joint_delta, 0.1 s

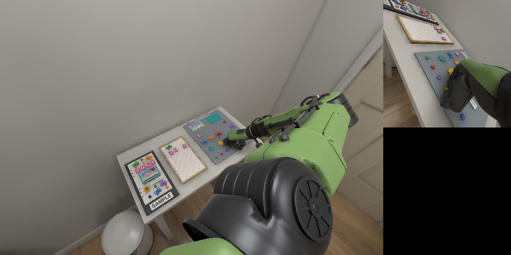R joints -56 77 71 27 65, 241 -579 5, 0 -1 -100, 97 24 0, 8, tips 18 30 106, 18 63 108, 6 43 75, -10 40 66. Torso joints 764. Base. Head -51 48. Camera 100 -62 710, 42 -52 -75, -78 -63 0

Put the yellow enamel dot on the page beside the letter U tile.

R510486514463484499t500500500i500500500m500500500r500500500 B500500500 E501500
